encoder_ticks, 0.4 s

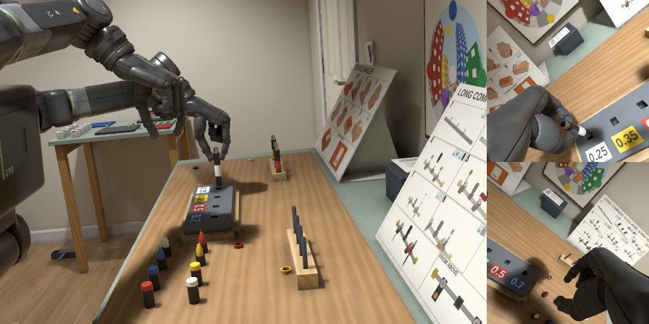R joints 131 47 -94 121 86 -86 74, 434 -150 232, 0 0 -100, 100 0 0, 13, tips 15 27 125, 15 66 125, 6 44 74, -10 40 66, -21 39 60. L joints 97 36 -78 114 60 -92 75, 498 96 123, 0 0 -100, -100 0 0, 2, tips 15 -35 124, 16 -59 125, 6 -45 63, -10 -43 56, -22 -41 51. Torso joints 231. Base. Camera 581 -996 371, -2 97 -24, 100 0 -10
3542,2583,974,3424,3032,1071,2892,13,15,27,125,15,66,125,6,44,74,-10,40,66,-21,39,60,3156,2455,1156,3346,2731,1001,2898,2,15,-35,124,16,-59,125,6,-45,63,-10,-43,56,-22,-41,51,231,0,0,2048

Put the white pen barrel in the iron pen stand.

3542,2583,974,3424,3032,1071,2892,13,15,28,124,15,66,125,6,44,74,-11,40,66,-21,39,60,3153,2464,1157,3353,2730,1013,2877,0,16,-47,121,18,-48,122,6,-45,63,-10,-43,55,-21,-41,51,231,0,0,2048
